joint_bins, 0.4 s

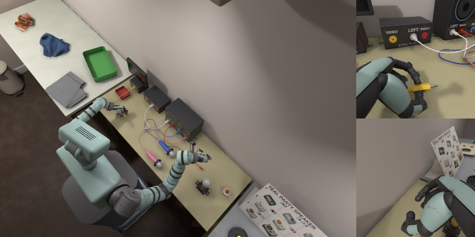R joints 35 12 8 121 40 -136 138, 533 -295 293, 66 30 -69, 26 -95 -17, 13, tips 14 21 90, 14 58 92, 5 36 63. L joints -5 36 12 93 103 -74 17, 384 358 36, -4 -69 -72, -100 -1 7, 3, tips 13 -26 91, 20 -45 92, 5 -38 52. Torso joints 303. Base. Camera 90 -443 1464, 36 32 -88, 73 -68 6

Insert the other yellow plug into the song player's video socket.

127 128 128 128 128 129 128 44 128 128 128 128 128 128 128 128 128 125 119 131 157 63 153 203 0 128 128 127 127 128 127 128 128 128 129 128 128 128
